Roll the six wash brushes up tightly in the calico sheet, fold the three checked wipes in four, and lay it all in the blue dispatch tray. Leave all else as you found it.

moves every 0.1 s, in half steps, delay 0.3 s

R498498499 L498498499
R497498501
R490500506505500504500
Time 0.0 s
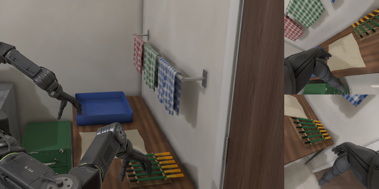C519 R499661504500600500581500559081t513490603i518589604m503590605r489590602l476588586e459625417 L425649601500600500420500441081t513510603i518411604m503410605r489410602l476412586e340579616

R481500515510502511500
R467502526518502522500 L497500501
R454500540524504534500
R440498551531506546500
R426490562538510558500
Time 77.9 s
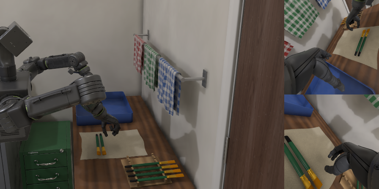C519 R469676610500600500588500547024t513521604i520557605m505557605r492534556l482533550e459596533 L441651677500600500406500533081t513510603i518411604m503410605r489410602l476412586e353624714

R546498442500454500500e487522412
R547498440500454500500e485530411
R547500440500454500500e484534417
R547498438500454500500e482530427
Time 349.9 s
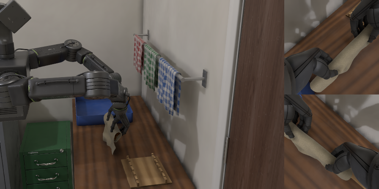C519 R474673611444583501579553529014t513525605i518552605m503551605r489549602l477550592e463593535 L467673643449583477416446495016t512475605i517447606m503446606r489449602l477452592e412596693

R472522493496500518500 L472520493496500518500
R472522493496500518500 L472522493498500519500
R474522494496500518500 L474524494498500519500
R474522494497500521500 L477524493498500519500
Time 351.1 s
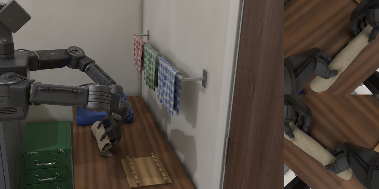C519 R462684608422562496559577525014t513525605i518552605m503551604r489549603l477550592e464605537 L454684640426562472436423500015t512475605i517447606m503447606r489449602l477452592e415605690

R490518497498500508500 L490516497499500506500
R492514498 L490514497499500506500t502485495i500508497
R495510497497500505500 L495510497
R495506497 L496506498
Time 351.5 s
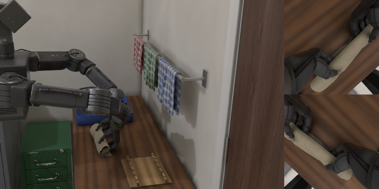C519 R460688608418557496554580524014t513525605i518552605m503551604r489549603l477550592e463609538 L453688640422556472441419500015t512475605i517447606m503448606r489449602l477452592e416608688

L496504498i500508498
Ll500501500
hold
hold
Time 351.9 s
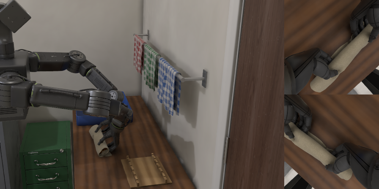C519 R459689608416554495552582523014t513525605i518552605m503551604r489549603l477550592e463611539 L452689640421554471443418500015t512475605i517448605m503448606r489449602l477452592e416610688

Rm500498500
hold
Rr500498499
hold
hold
R498500499
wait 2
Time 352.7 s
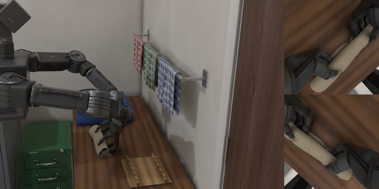C519 R459690608416554495552582523013t513525605i518552605m503550605r489548603l477550592e463611539 L452690640421555471443418500015t512476605i517448606m503449606r489449602l477452592e416610688

hold
hold
hold
hold
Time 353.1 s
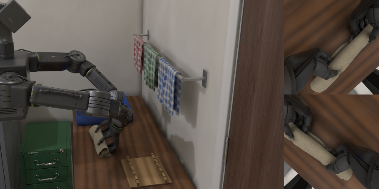C519 R459690608416554495552582523013t513525605i518552605m503550605r489548603l477550592e463611539 L452690640421555471443418500015t512476605i517448606m503449606r489449602l477452592e416610688

Rt501513496
hold
hold
Rt501513496
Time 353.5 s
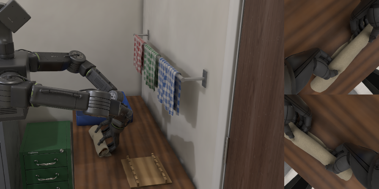C519 R459690608416554495552582523013t513526605i518552605m503550605r489548602l477550592e463611539 L452690640421555471443418500014t512475605i517448606m503449605r489449602l477452592e416610688

hold
hold
hold
hold
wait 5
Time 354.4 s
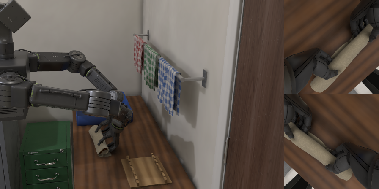C519 R459690608416554495552582523013t512526604i518552605m503550605r489548602l477550592e463611539 L452690640421555471443418500014t512475605i517448606m503449605r489449602l477452592e416610688

hold
hold
hold
hold
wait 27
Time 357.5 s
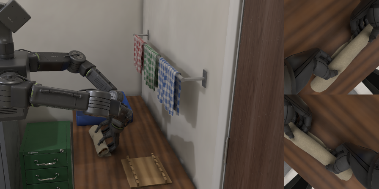C519 R459690608416554495552582523013t512526604i518552605m503550605r489548602l477550592e463611539 L452690640421555471443418500014t512475605i517448606m503449605r489449602l477452592e416610688

hold
hold
hold
hold
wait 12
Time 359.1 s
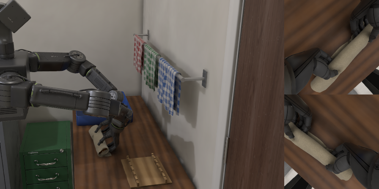C519 R459690608416554495552582523013t512526604i518552605m503550605r489548602l477550592e463611539 L452690640421555471443418500014t512475605i517448606m503449605r489449602l477452592e416610688

hold
hold
hold
hold
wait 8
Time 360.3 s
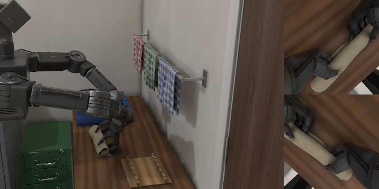C519 R459690608416554495552582523013t512526604i518552605m503550605r489548602l477550592e463611539 L452690640421555471443418500014t512475605i517448606m503449605r489449602l477452592e416610688

hold
hold
hold
hold
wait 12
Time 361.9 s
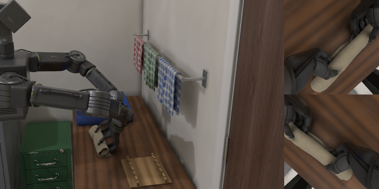C519 R459690608416554495552582523012t512526604i518552605m503550605r489548602l477550592e463611539 L452690640421555471443418500014t512475605i517448606m503449605r489449602l477452592e416610688

hold
hold
hold
hold
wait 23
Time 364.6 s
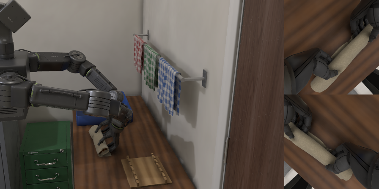C519 R459690608416554495552582523012t512526604i518552605m503550605r489548602l477550592e463611539 L452690640421555471443418500014t512475605i517448606m503449605r489449602l477452592e416610688

hold
hold
hold
hold
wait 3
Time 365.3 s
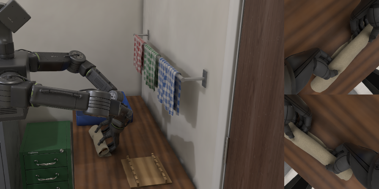C519 R459690608416554495552582523012t512526604i518552605m503550605r489548602l477550592e463611539 L452690640421555471443418500014t512475605i517448606m503449605r489449602l477452592e416610688

hold
hold
hold
hold
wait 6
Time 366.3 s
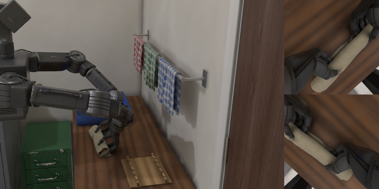C519 R459690608416554495552582523012t512526604i518552605m503550605r489548602l477550592e463611539 L452690640421555471443418500014t512475605i517448606m503449605r489450602l477452592e416610688

hold
hold
hold
hold
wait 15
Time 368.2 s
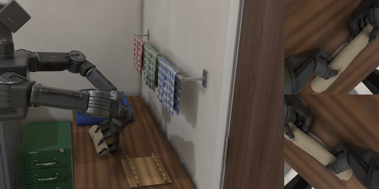C519 R459690608416554495552582523012t512526604i518552605m503550605r489548602l477550592e463611539 L452690640421555471443418500014t513475605i517448606m503449605r489450602l477452592e416610688

hold
hold
hold
hold
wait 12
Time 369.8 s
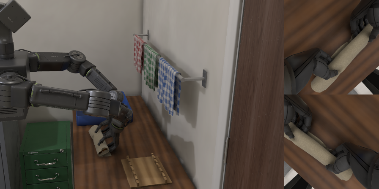C519 R459690608416554495552582523012t512526604i518552605m503550605r489548602l477550592e463611539 L452690640421555471443418500014t513475605i517448606m503449605r489450602l477452592e416610688

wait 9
Lt501485496
hold
hold
hold
hold
hold
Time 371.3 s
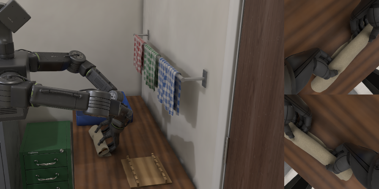C519 R459690608416554495552582523012t512526604i518552605m503550605r489548602l477550592e463611539 L452690640421555471443418500014t512475605i517448606m503449605r489450602l477452592e416610688

hold
hold
hold
hold
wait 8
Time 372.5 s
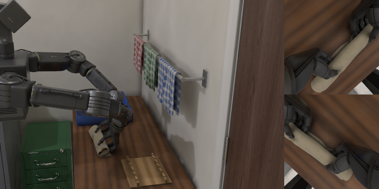C519 R459690608416554495552582523012t512526604i518552605m503550605r489548602l477550592e463611539 L452690640421555471443418500014t512475605i517448606m503449605r489450602l477452592e416610688

hold
hold
hold
hold
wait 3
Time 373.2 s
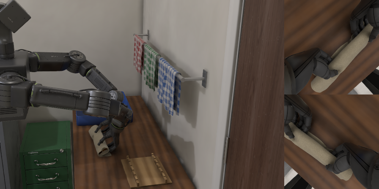C519 R459690608416554495552582523012t512526604i518552605m503550605r489548602l477550592e463611539 L452690640421555471443418500014t512475605i517448606m503449605r489450602l477452592e416610688

hold
hold
hold
hold
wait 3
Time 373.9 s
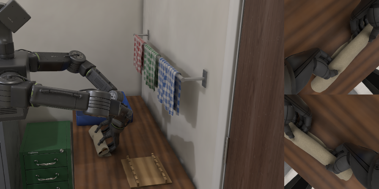C519 R459690608416554495552582523012t512526604i518552605m503550605r489548602l477549592e463611539 L452690640421555471443418500014t512475605i517448606m503449605r489450602l477452592e416610688

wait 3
R498498499501500498500 L498498499501500498500
R498498499503500493500 L498498499501500494500
R500496500504500487500t501510498i499495499m500499500r500499500l501500500 L501496498502500486500t501488497i500506498m500502499r501500500l500499499
R502496501504500478500t501503499i500499500m500502500r500504500l500504500 L503496499504500478500t500495499i500502499m500499500r500498500l500495500
R504494502505502471500t501499500i500502500m500504500r500506500l500506500 L504494500506500469500t500500499i500499500m500497500r500496501l499492500
R506494501508502466500t501499500i500502500m500504500r501506499l500506500e503456493 L506494501508500466500l500494500
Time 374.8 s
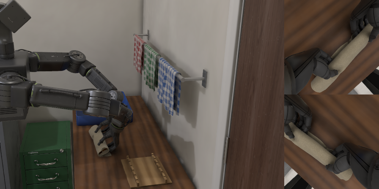C519 R459690608417555495553581524012t512526604i518552605m503550605r489548602l477549592e463611539 L452690640422555472442418500014t512475605i517448606m503449605r489450602l477452592e416610688

R504492500509500462500t501497500i500504500m500505500r500505500l500506500 L506492501507500463500t500503499i500497499m500495499r500496500l500494500e484470519
R504492500507500461500r500503500l500503500 L506492501507500461500t501502500i500498499l501497500
R504492502507500461500t500495500i500505499m500504500r500504500l500504500 L504492500507500461500t501504500i500495499m500495500r500496500l500495500
R505494503508500464500t500498500i500502499m500502500r500502500l500502500 L504494500507500463500i500496500r500496500
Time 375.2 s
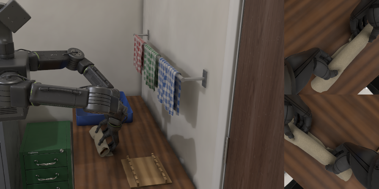C519 R460690608426567497564572526017t512524605i518554606m503554605r489554602l477555592e464606537 L453689640431567473431428498017t512476604i518446606m503447605r489446602l476445592e413607691

R506494501508500466500t500496500i500503500m500503500r500504500l500504500e500488491 L507494499505500467500t500504500i500496500m500497500r500496500l500496500
R508496502508500470500e501508485 L507496499506500469500t500503500m500497500r500496500l500496500
R509498500507500472500t500496500i500503500m500504500r500504500l500504500 L509498500505500471500t500504500i500497500m500497500r500496500l500496500
R510498503507500472500 L509496500507500472500m500497500
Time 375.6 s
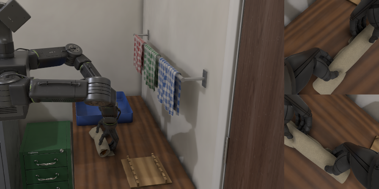C519 R462689608442582501578555528026t513520605i518559605m503558605r489558602l477560592e464598538 L455689640447581477417444495026t513479604i518441605m503441605r489442602l477440592e411602694

R511498501506500474500t500496500i500503500m500504500r500504500l500504500 L509498500506500474500t500504500i500497500m500497500r500497500l500497500
R508498502506500474500t500498500 L510498503506500474500m500497500
R511500501505500476500t500496500i500504500m500504500r500504500l500504500 L510500503505500476500t500504500i500497500m500497500r500497500l500497500
R511500501505500476500t500498500i500502500m500502500r500502500l500502500 L510500503505500476500i500497500r500497500l500497500
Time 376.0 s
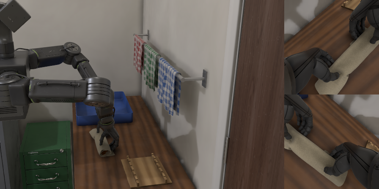C519 R464689609456590504586540530033t513517605i518562605m503562605r489562602l477564592e464599536 L457689641461590479409459494033t513483604i518437605m503438605r489437602l477435592e408601696

R511500501504500478500t500496500i500503500m500503500r500503500l500503500 L511500501504500478500t500503500i500496500m500497500r500496500l500497500e493512505
R510498503503500479500e500506504 L511498501503500479500l500498500e497510501
R513498502504500482500t500496500i500504500m500503500r500504500l500503500e502506505 L513498502504500482500t500503500i500497500m500497500r500497500l500497500
R513496502504500482500i500502500r500502500 L513496502503500484500t500503500
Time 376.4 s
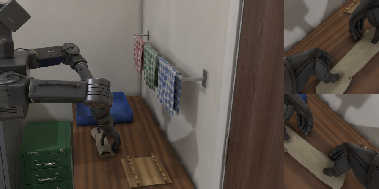C519 R467689609470595507591527531041t513513605i518566605m503566605r489566602l477568592e464600535 L459689641474595482404473493041t513487604i518434605m503434605r489434602l477432592e407602698

R513496502503500484500t500496500i500504500m500503500r500503500l500502500 L513496502503500484500t500504500i500497500m500497500r500497500l500497500
R511494501503500484500t500497500i500502500l500502500 L511494501503500484500t500502500i500498500r500498500
R508490502502500486500t500496500i500502500m500503500r500503500 L509490500502500486500t500502500i500498500m500497500r500498500l500498500
R506486501504500487500i500502500 L506486501502500487500i500498500r500498500
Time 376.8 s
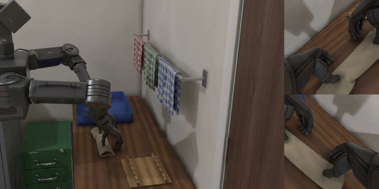C519 R469689610480598509593516532048t513509605i518569605m503569605r489570602l477571592e464601535 L462689642485598485402483492047t513491604i518431605m503431605r489430602l477428592e406603698

R504480500503500488500t500499500l500501500 L504480500502500487500
R503478499503500490500i500502500m500502500r500502500 L502478501503500488500t500502500m500499500r500498500l500498500
R500478500503500490500 L500478500503500490500i500499500m500499500
R500480500502500492500l500501500 L501480498502500492500
